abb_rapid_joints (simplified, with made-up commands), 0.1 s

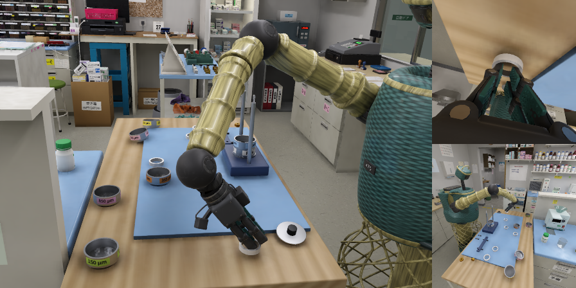R joints 119 -5 49 81 -14 -79 52, 612 218 45, -61 2 -79, -3 -100 0, 16. Torso joints 529. Base. Camera 847 945 581, -17 -91 -37, -99 17 4
MoveAbsJ [119.0,-4.7,49.4,81.0,-14.1,-79.2,51.8], v10, fine, tool0;
g_MoveTo 16.1;
Set_torso [528.6];
Set_base [0.0,0.0,0.0];

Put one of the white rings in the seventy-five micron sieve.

MoveAbsJ [121.5,-1.9,49.2,83.5,-13.8,-80.3,51.2], v200, fine, tool0;
g_MoveTo 16.5;
